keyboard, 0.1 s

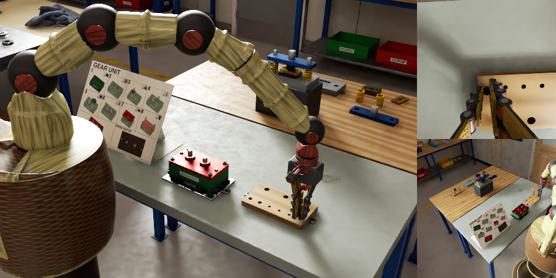R 278 932 1185, 1 100 0, -81 1 59, 10. Base. Camera 981, 0 50 87, 100 0 0

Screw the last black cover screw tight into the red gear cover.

> a1 r20 w1 x10
